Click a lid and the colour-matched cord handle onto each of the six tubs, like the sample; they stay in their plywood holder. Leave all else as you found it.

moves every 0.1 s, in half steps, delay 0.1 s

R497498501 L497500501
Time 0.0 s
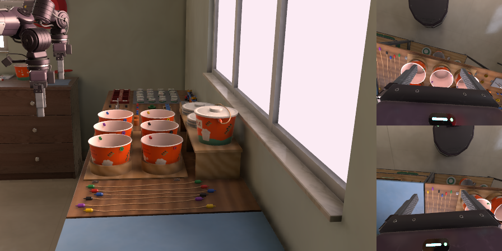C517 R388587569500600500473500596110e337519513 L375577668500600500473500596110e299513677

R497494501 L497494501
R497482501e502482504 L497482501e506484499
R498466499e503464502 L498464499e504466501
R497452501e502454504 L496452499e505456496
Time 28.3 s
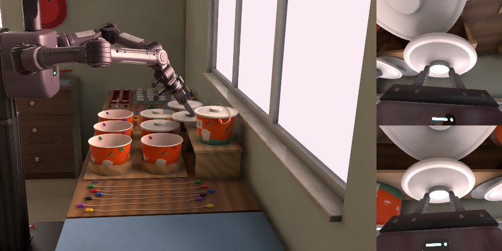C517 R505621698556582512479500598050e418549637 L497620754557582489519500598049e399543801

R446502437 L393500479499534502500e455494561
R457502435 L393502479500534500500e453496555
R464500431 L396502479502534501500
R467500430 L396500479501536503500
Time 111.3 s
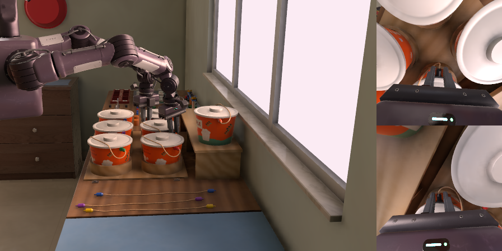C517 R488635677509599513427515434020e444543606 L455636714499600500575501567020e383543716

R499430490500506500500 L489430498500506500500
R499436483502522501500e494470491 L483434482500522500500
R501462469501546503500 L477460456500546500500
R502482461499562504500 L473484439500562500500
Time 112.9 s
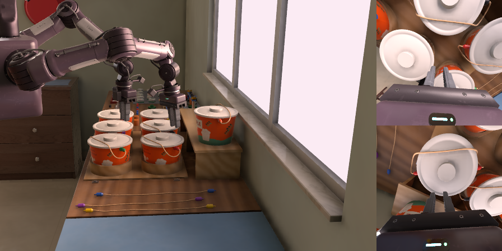C517 R490621648512599502441505581020e446536584 L437620668500600501560501420020e377517704

R498496463506566499500e501506477 L473496436497566501500
R498496463504566498500 L473496436500566500500
R499496461504566498500 L473498436500564500500
R498496467504558498500 L477496444500556500500
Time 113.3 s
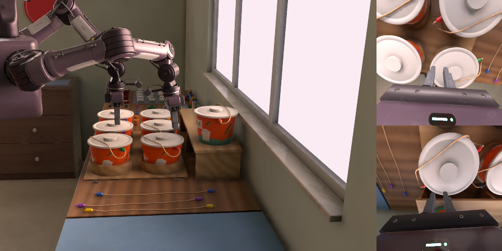C517 R490620640513599500488502599020e445536578 L431620653500600500513500401020e377514696

R498498474503546499500 L480498458500544500500
R497498486501528498500 L488498475498528499500
L494498491498512499500
R497498501500502500500
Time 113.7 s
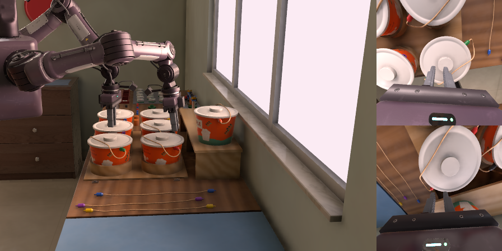C517 R490620635514599498517500599020e446538573 L428620645500600500484500401020e376512690

hold
hold
R496498499
hold
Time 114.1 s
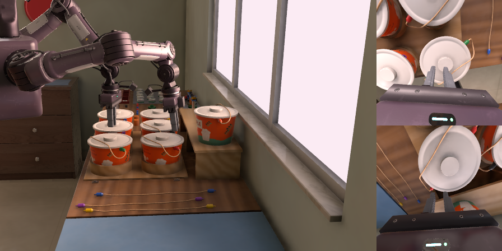C517 R490620635513599498517500598020e446538573 L428620645500600500484500401020e376512690

B497495503
B492487507
B487478512
L496498492 B482469515
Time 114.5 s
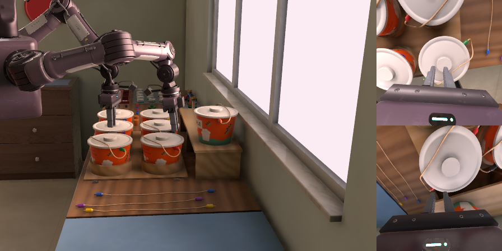C517 R490620634513599498516500599020e446538571 L428620643500600500485500401020e375512687

B477461519
B474455523
B472450526
B469446527
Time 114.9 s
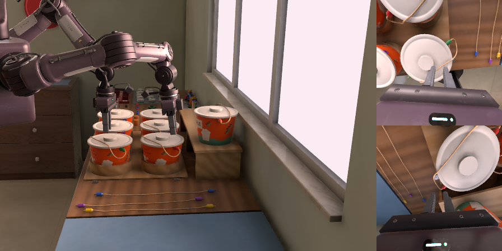C517 R489620622514599499510500600020e449538559 L426620628500600500491500400020e372512671

B468444529
B467443529
B468444529
B469446528
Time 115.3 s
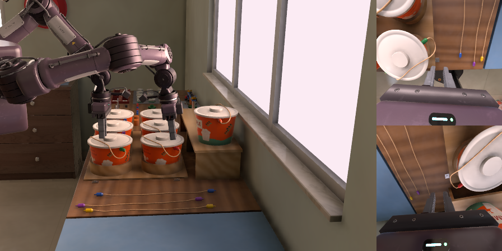C517 R489620607514599500501500600020e455538541 L426620607500600500500500400020e368512646

B471449526
B474454524
B477461521
B481468517
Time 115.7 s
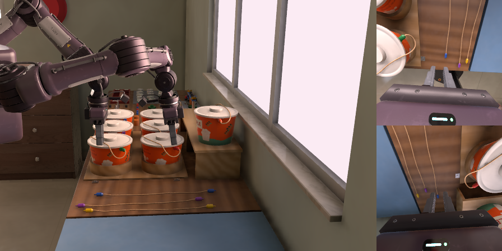C517 R490620595514599501493500600020e461538526 L428620590500600500508500400020e366512623

B486476512
B491485508
hold
hold
